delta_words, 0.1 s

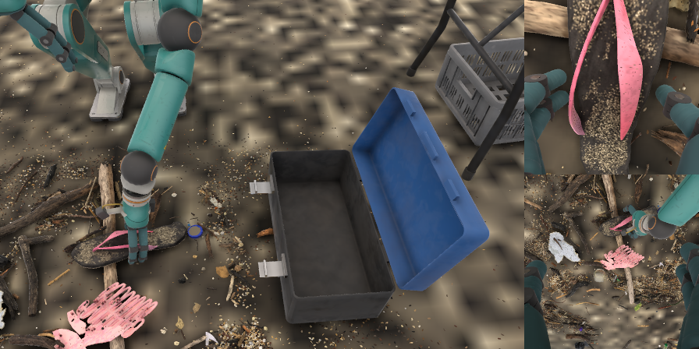R -391 402 602, 0 100 0, 100 0 9, 126, tips 0 -75 146, 12 74 147, -12 74 147. L -311 876 562, -25 96 -14, -39 3 92, 88, tips 0 53 146, 12 -51 147, -12 -51 147. Camera 908, 0 75 66, 100 0 0

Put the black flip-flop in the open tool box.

L right 0 close 1t500497500i500501500m500501500
